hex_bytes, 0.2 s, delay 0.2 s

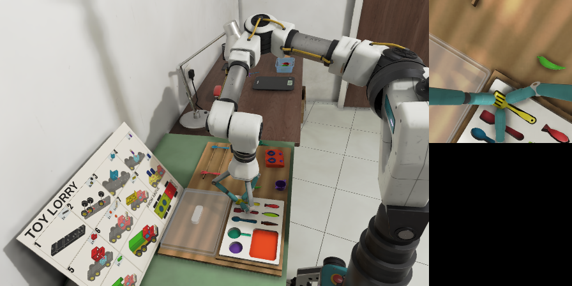R 15 692 619, -10 99 3, 97 10 -23, 17, tips 0 -15 167, 14 7 167, -13 7 168. Camera 699, -5 58 81, 100 9 0

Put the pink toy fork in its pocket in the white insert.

800800800800800800DB88007F380D80780F8007EB80E800
